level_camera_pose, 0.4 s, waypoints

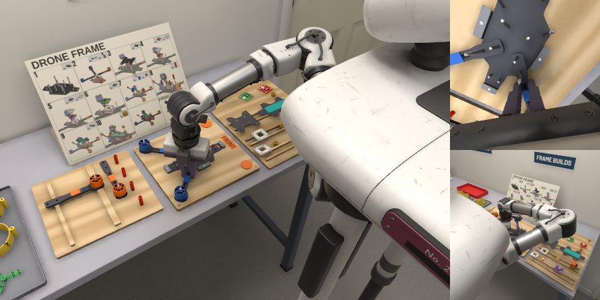R -81 774 697, 0 100 0, 98 0 -20, 14. Base. Camera 800, 2 70 71, 100 -2 0
R480693424500600500598500480014 B500500500

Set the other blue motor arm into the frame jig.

R480693424500600500598500480029
